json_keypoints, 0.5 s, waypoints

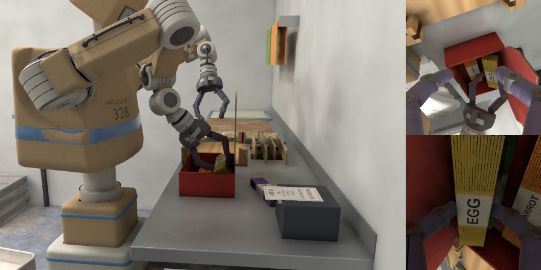R 379 -20 71, 61 27 -74, -77 -1 -64, 35, tips 0 -26 146, 0 26 147. L 336 163 173, 11 -45 -89, 96 -17 20, 51, tips 0 34 146, 0 -33 146. Base. Camera 441 -949 343, -12 97 -21, 99 12 0
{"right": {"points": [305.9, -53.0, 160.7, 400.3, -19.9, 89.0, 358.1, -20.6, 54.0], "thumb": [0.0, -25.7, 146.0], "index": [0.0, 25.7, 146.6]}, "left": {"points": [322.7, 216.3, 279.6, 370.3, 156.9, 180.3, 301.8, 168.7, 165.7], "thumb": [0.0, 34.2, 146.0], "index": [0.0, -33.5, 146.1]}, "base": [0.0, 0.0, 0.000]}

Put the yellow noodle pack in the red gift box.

{"right": {"points": [306.3, -54.0, 147.0, 395.1, -21.0, 70.6, 364.4, -21.5, 45.2], "thumb": [0.0, -14.4, 143.0], "index": [0.0, 8.5, 141.5]}, "left": {"points": [322.4, 216.7, 279.7, 370.1, 157.3, 180.4, 301.4, 169.2, 165.8], "thumb": [0.0, 34.4, 146.0], "index": [0.0, -33.8, 147.0]}, "base": [0.4, 0.3, -0.001]}
